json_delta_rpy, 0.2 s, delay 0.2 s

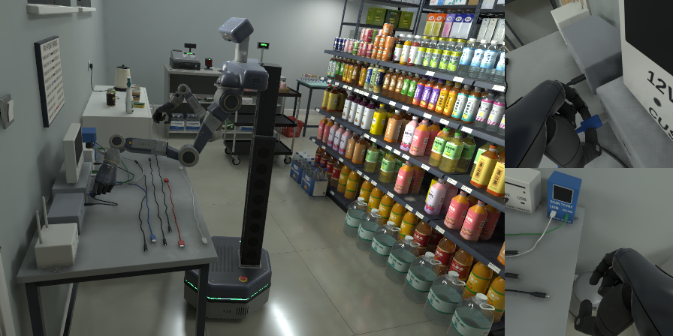R 444 -273 157, 0 34 -94, 100 0 0, 13, tips 17 27 106, 17 67 108, 7 44 74, -10 40 66, -21 39 60. L 601 415 31, 35 7 -94, 18 -98 0, 4, tips 18 -33 107, 19 -58 109, 6 -45 62, -11 -43 55, -22 -42 50. Base. Camera 106 1787 752, -10 -92 -37, -99 6 10

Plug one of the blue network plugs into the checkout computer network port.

{"right": {"grip": 0.14}, "left": {"position": {"x": 1.9, "y": 0.4, "z": -0.3}, "grip": 0.00, "thumb": {"thumb_x": 0.0, "thumb_y": -2.9, "thumb_z": -1.2}, "index": {"index_x": 0.6, "index_y": 2.0, "index_z": -1.2}}, "base": {"forward": -0.2, "left": -0.1, "turn_left": 0.0}}
